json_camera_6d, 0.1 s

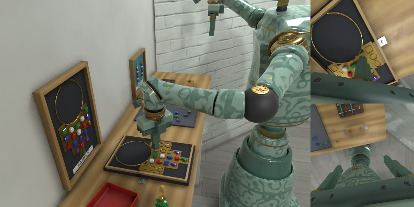R 272 -350 1126, 4 87 49, 25 -48 84, 110. L 2 143 807, 3 87 48, 86 -27 43, 0. Base. Camera 558, -4 -87 -49
{"right": {"position": [0.272, -0.350, 1.126], "rotation": [-0.969, -0.090, 0.231, 0.246, -0.481, 0.841], "gripper": 0.110}, "left": {"position": [0.002, 0.143, 0.807], "rotation": [-0.510, -0.403, 0.760, 0.860, -0.271, 0.433], "gripper": 0.000}, "base": [0.000, 0.000, 0.000]}

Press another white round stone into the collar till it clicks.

{"right": {"position": [0.269, -0.349, 1.125], "rotation": [-0.969, -0.089, 0.232, 0.246, -0.483, 0.840], "gripper": 0.110}, "left": {"position": [0.003, 0.160, 0.816], "rotation": [-0.508, -0.397, 0.764, 0.860, -0.281, 0.425], "gripper": 0.000}, "base": [0.000, 0.000, 0.000]}
